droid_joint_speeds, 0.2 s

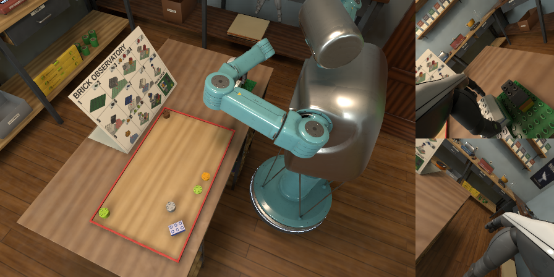R joints 128 98 -76 131 -95 92 -138, 419 -420 205, 0 0 -100, 98 -20 0, 96, tips 15 -12 123, 21 106 124, 4 106 125. L joints 113 -2 -92 108 59 -96 104, 455 -95 76, -1 1 -100, -100 10 1, 44, tips 15 -7 124, 14 -88 125, 6 -44 64. Torso joints 143. Base. Camera 229 743 888, 21 -51 -83, -92 -40 1

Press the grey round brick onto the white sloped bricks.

[0.00, -0.01, 0.00, 0.00, 0.00, 0.01, 0.01, 0.00, 0.000, 0.000, 0.000, 0.000, 0.000, 0.000, 0.000, 0.000, 0.000, 0.12, 0.27, 0.19, 0.27, 0.14, -0.04, -0.18, 0.50, 0.000, -0.007, 0.000, 0.005, 0.006, 0.000, 0.000, 0.007, 0.019, 0.000, 0.000, 0.000, 0.00]
